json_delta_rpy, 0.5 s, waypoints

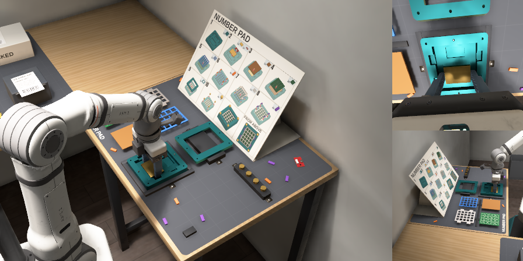R 344 217 25, 1 1 -100, 21 -98 -1, 60. Camera 134 -634 985, 27 67 -69, 93 -38 0

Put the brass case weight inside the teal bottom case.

{"arm": {"position": {"x": 0.2, "y": 0.1, "z": -0.3}, "rotation": {"roll": -0.6, "pitch": 0.6, "yaw": 0.2}, "grip": 0.68}}
